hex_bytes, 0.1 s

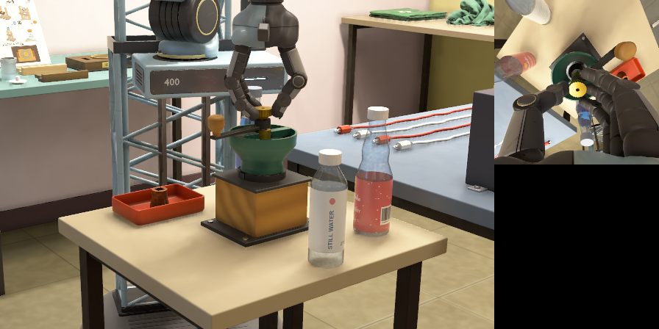R 34 282 1368, 0 100 0, -99 0 11, 26, tips 0 -24 175, 30 16 176, 0 26 178, -30 16 176. Camera 1318, 0 27 96, 100 -1 0

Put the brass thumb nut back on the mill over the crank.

8048058017FA809A3AECD800800800800800800800800800800800800
